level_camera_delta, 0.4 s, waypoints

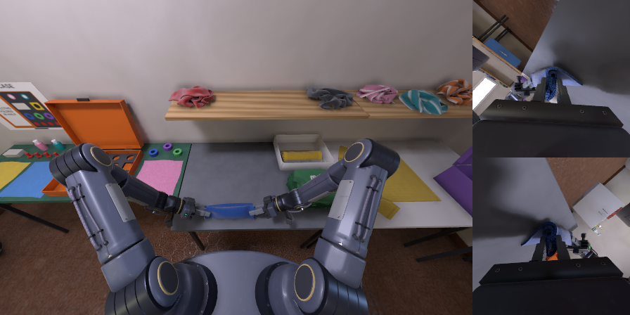R 79 735 313, -84 55 -2, -32 -51 -80, 18. L -140 735 308, 84 55 2, -35 51 78, 19. Base. Head 0 48. Camera 773, 0 74 67, 100 0 0

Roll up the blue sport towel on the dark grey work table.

R499499507472519499499 L500498506472481500498 B500500500 E501500
